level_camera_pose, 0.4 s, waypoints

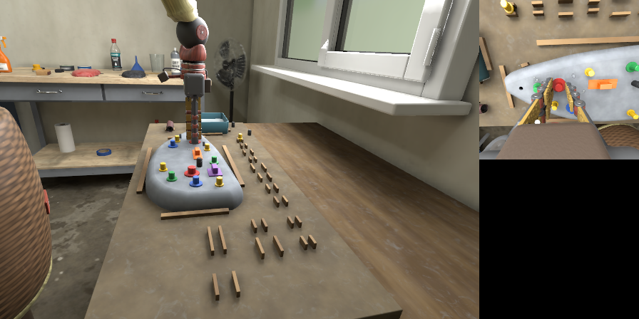R -124 246 758, 0 100 0, 22 1 -97, 28. Base. Camera 326, 2 39 92, 100 -5 0
R469562439500600500522501403028 B500500500

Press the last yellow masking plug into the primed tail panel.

R473556443500600500522500403023
